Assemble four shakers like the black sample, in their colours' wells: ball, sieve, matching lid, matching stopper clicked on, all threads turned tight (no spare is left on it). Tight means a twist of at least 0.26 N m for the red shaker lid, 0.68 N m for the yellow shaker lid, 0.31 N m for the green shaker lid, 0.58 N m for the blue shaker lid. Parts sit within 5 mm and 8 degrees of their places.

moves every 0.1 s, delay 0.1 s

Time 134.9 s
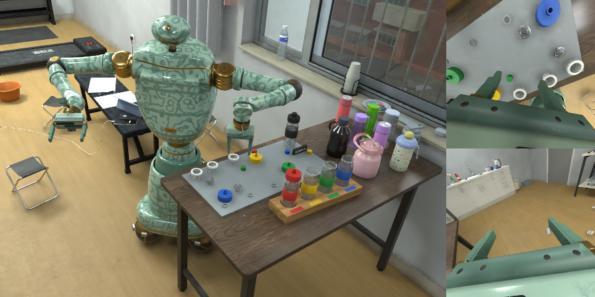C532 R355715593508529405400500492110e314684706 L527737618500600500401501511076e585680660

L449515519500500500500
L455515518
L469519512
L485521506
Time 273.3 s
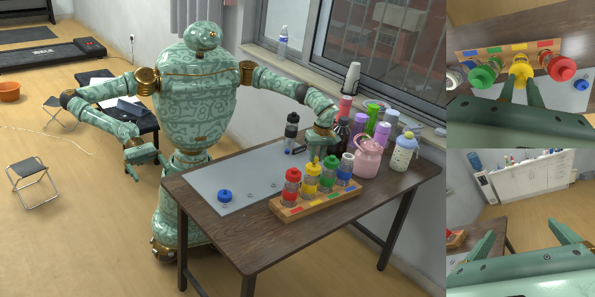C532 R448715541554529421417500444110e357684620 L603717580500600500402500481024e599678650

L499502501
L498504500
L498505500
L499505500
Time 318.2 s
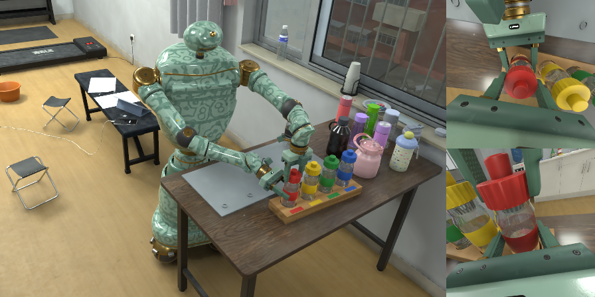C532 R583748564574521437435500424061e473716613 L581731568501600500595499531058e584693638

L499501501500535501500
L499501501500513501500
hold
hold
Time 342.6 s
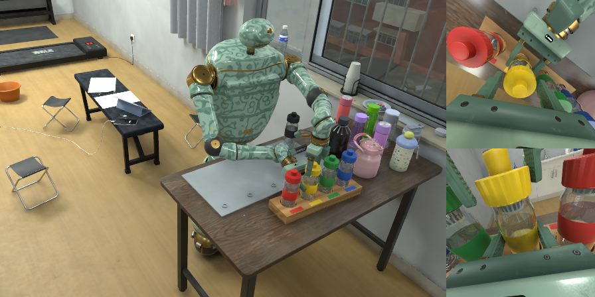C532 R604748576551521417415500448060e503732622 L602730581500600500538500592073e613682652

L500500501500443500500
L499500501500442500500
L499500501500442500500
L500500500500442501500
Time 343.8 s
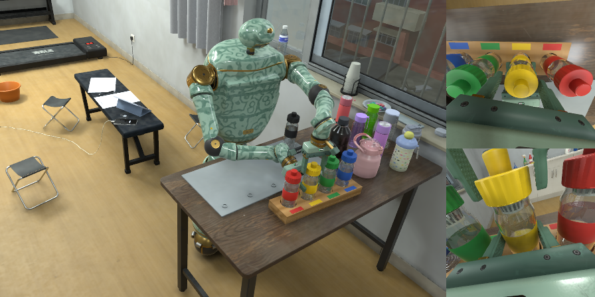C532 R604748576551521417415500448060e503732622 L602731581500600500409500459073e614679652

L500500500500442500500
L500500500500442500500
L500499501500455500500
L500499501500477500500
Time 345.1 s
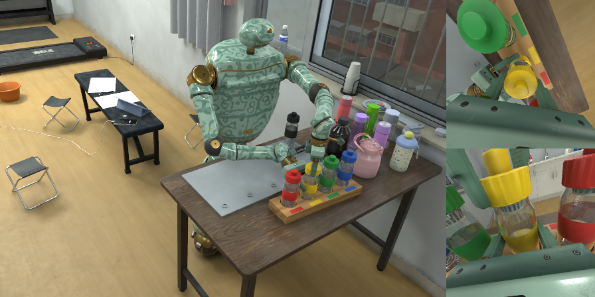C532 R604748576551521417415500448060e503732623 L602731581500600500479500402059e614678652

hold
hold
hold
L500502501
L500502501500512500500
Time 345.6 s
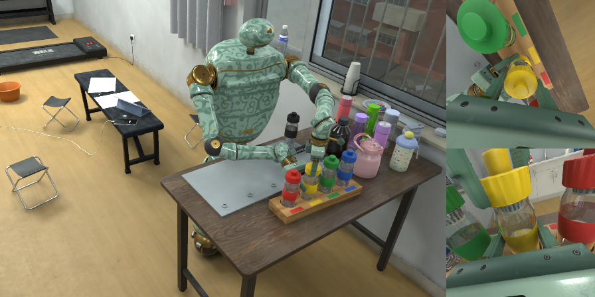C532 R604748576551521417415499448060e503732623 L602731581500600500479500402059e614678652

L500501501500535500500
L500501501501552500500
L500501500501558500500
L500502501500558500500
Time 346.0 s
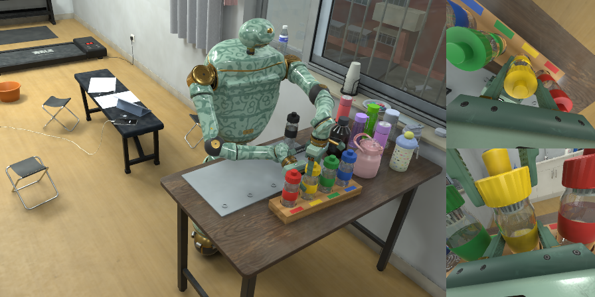C532 R604748576551521416415500448060e503732623 L602731581500600500433500425059e614679652

L500501501500558500500
L500502501501558500500
L500501501501558500500
L499501502501558500500
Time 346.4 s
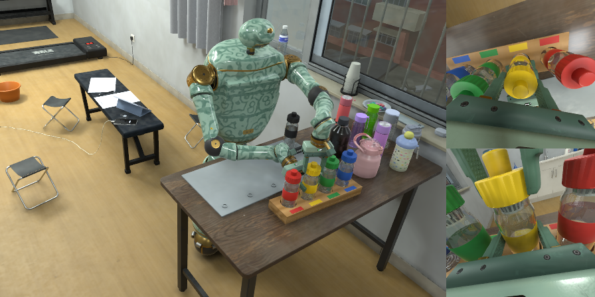C532 R604748576551521416415500448060e503732623 L602731580500600499400500499059e613681652

L500501502501558500500
L500501502501558500500
L500502502501558500500
L500501502501558500500
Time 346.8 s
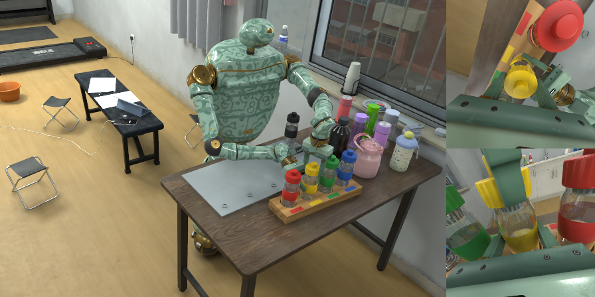C532 R604748576551521416415499448060e503732623 L602731581500600499440501580059e613683652

L500501501501558500500
L500502501501558500500
L499502502501558500500
L500501502501558500500
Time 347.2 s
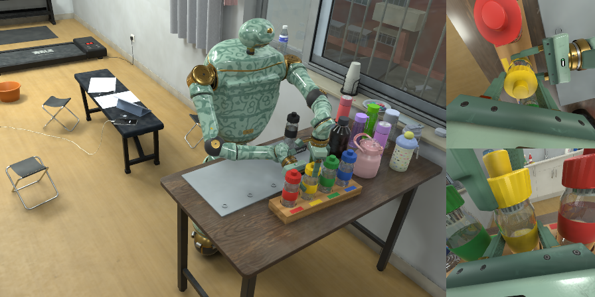C532 R604748576551521416415500448060e503732623 L602731580500600499508501600059e612684652

L500501502501558500500
L500502502501558500500
L500502502501557500500
L500501502501557500500
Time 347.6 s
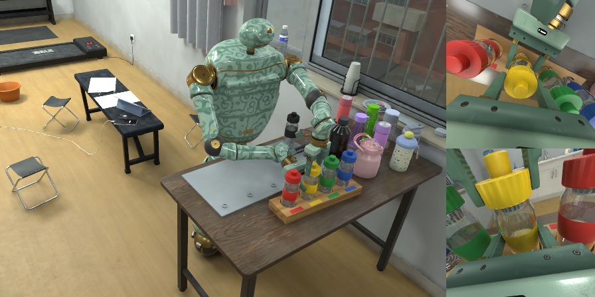C532 R604748576551521416415500448060e503732623 L602731581500600499579501561059e612686652

L500501502501558500500
L500501502501546500500
L500501502501524500500
hold
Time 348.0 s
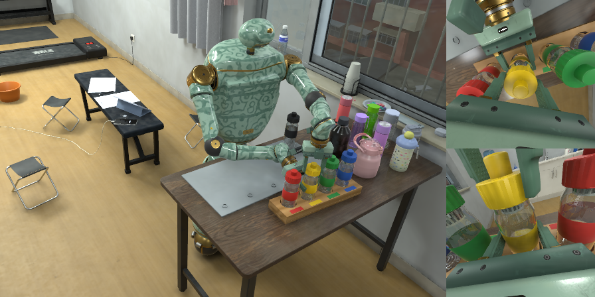C532 R604748576551521416415500448060e503732623 L602731581500600499600500495059e611687652

L500501501
hold
hold
hold
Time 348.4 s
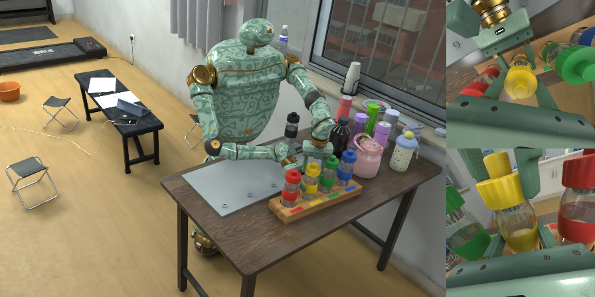C532 R604748576551521417415500448060e503732623 L602731580500600499600500493059e611686652

L500500500500500500500
hold
hold
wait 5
L500500500500500500514
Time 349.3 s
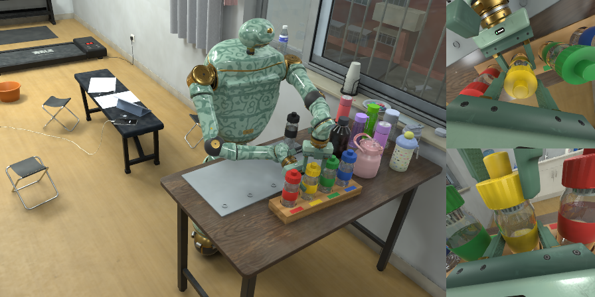C532 R604748576551521417415500448060e503732623 L602731580500600499600500492059e610686652

hold
hold
hold
L500499501500495500500
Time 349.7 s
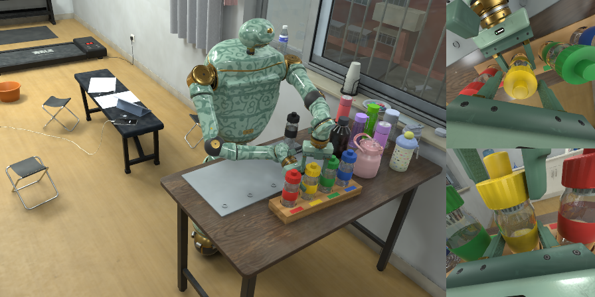C532 R604748576551521417415500448060e503732622 L602731580500600499600500492073e610686652

L500500502501474500500
L500501502501454500500
L499500501500444500500
L500500501500443500500
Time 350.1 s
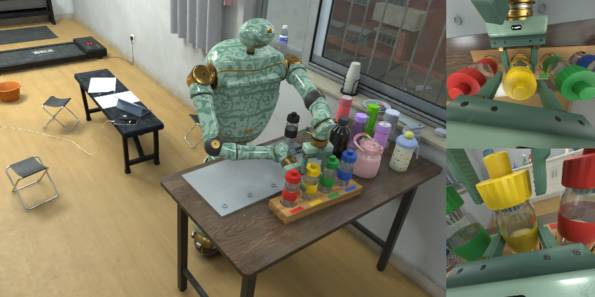C532 R604748576551521417415500448060e503732623 L602732581500600500593500536073e610686652

L500500500500443500500
L500500500500442500500
L500499500500443500500
L500499501500443500500
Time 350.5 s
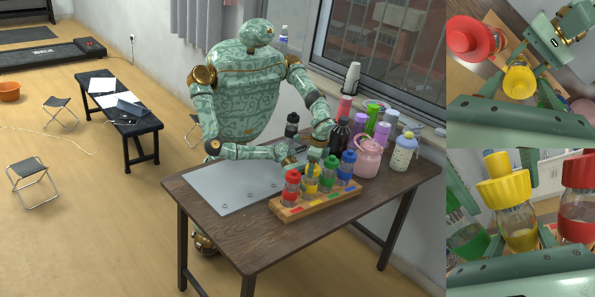C532 R604748576551521417415500448060e503732623 L602732581500600500536501593073e611686652

L500499501500442500500e503495499
L499500501501442500500
L500499500500442501500
L500499500500443501500
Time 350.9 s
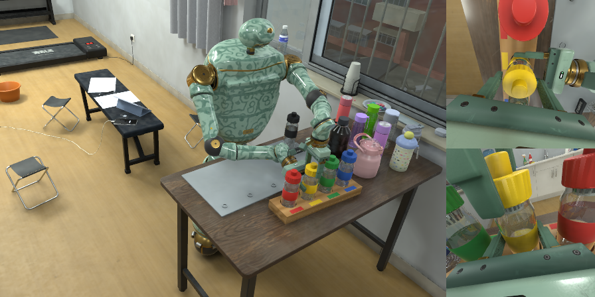C532 R604748576551521417415500448060e503732623 L602732581500600500456500590073e612685652

L500500500500443500500
L500500501501442500500
L500499501500442500500
L500499500500442500500
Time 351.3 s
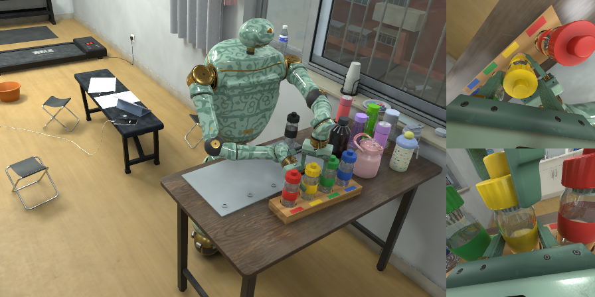C532 R604748576551521417415500448060e503732623 L602732581500600500402500518073e612684652

L500500500500442500500
L499500500500443501500
L500499501500442501500
L500499501500443500500e503494500
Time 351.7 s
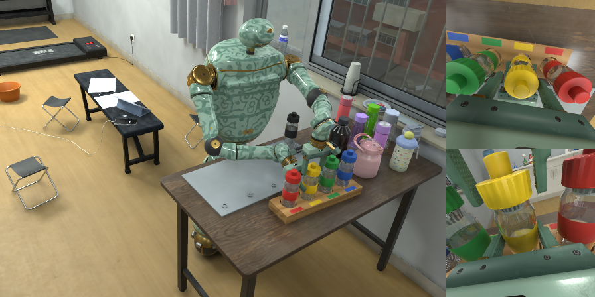C532 R604748576551521417415500448060e503732623 L602732581500600500415500448073e613684652

L500499500500443500500
L500499500500448500500
L500500501500467501500
hold
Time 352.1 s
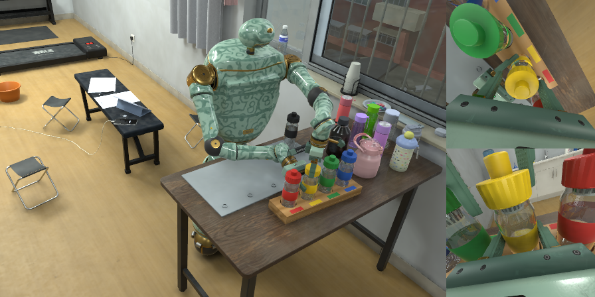C532 R604748576551521417415500448060e503731623 L602732581500600500475500403073e613682652

L500500500500498500500
hold
L500499500
L500499500500501500460
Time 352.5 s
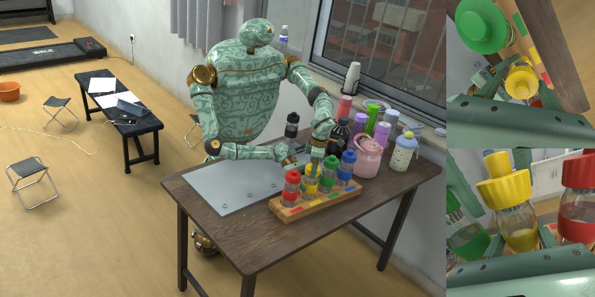C532 R604748576551521417415500448060e503731623 L602732581500600500479500402073e613682652

L500499500500501500460
L499500501500500500460
L500500501500500500490
L500501501500500500490
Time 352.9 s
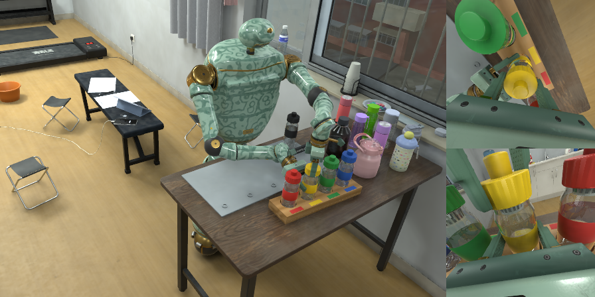C532 R604748576551521417415500448060e503732623 L602731581500600500479500402059e613682652

L500501501500500500490
hold
L500502501
hold
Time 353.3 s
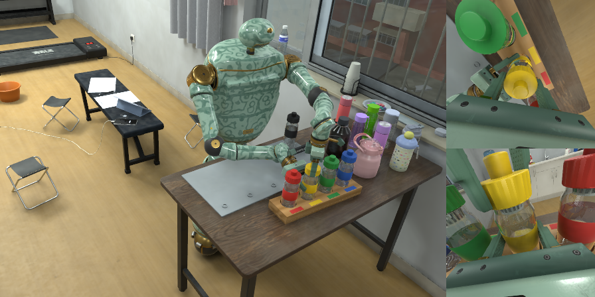C532 R604748576551520417415500448060e503732623 L602731581500600499479499402059e614682652

hold
L500502500501505500500
L500502500501522500500
L500501501500539500500
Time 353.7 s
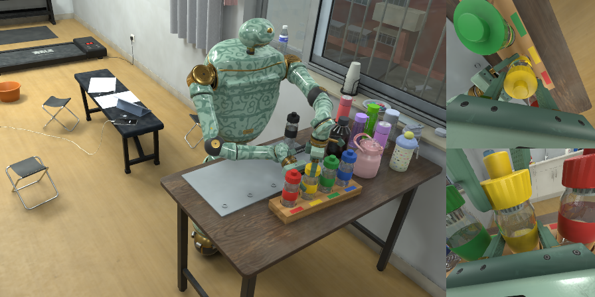C532 R604748576551521417415500448060e503732623 L602731581500600500473500404059e613682652

L500501501500548500500
L500502501500551500500
R499500499 L500502501500550500500
L500501501500550500500
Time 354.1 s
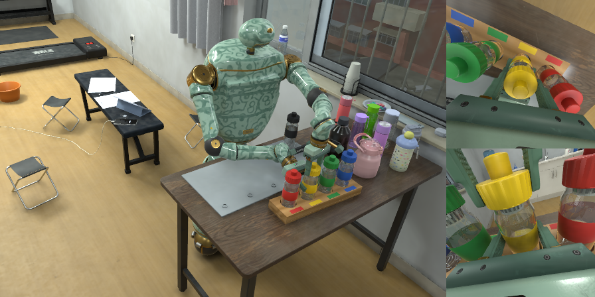C532 R604748576551520416415500448060e503732623 L602732581501600499419500442059e613683652

L500501501501550501500
L500501501501550501500
L500502501501550501500
L500502502501550501500
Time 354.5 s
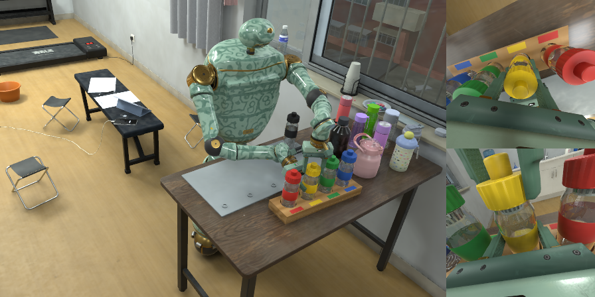C532 R604748576551521417415499448060e503732623 L603732581501600499400501508059e612684652

L500501502501551501500
L500502502501549501500
L500501502501541501500
L499501502501533501500
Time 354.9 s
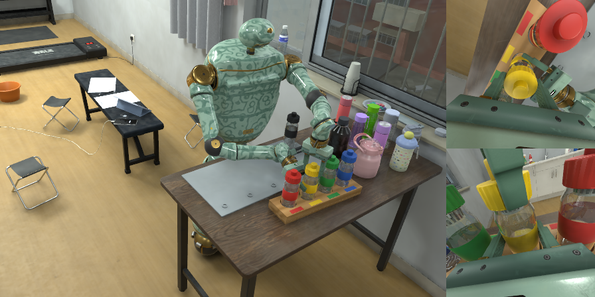C532 R604748576551521417415499448060e503732623 L603732581501600499429501570059e612685652

L500502502501524501500
L500502502501518501500
L500502502501513501500
L500501502502510501500
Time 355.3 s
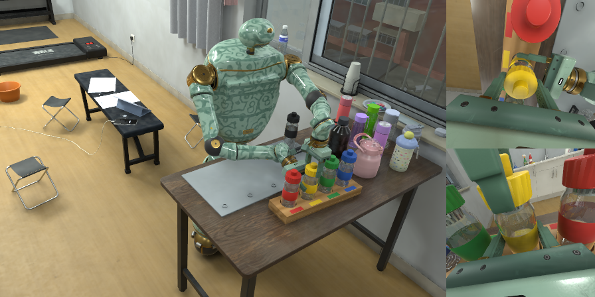C532 R604748576551521417415499448060e503732623 L602732581501600498455502589059e612686652

L500502502502508501500
L500502502501508501500
L500502502501509501500
L500501502501509501500
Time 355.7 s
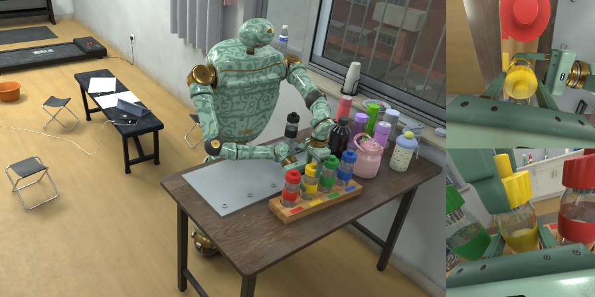C532 R604748576551521417415499448060e503732623 L602732581501600498466502594059e612686652

L500502502502509501500
L500502502502509501500
L500501502501509501500
L500501502501508501500
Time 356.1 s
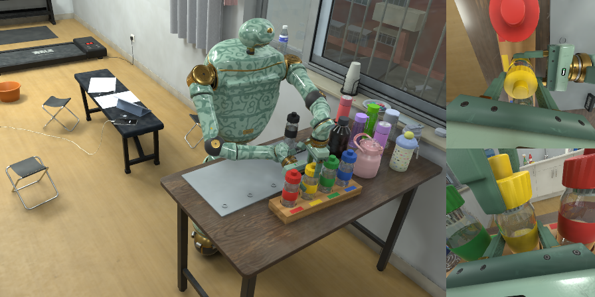C532 R604748576551521417415500448060e503731623 L602732580501600499478501598059e611686652

L500502502502508501500
L500502502502509501500
L500501502501509501500
L500501502501509501500
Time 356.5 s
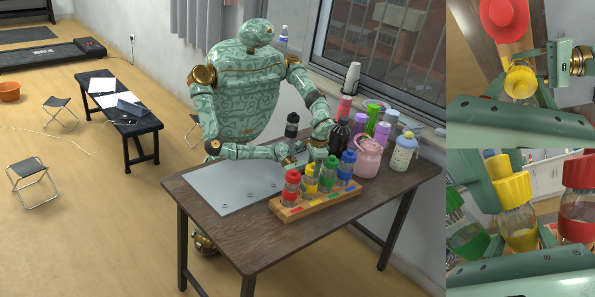C532 R604748576551521417415500448060e503731623 L602732580501600499490501600059e611686652

L500502502501509501500
L500502502502509501500
L500501502502508501500
L500501502502508501500
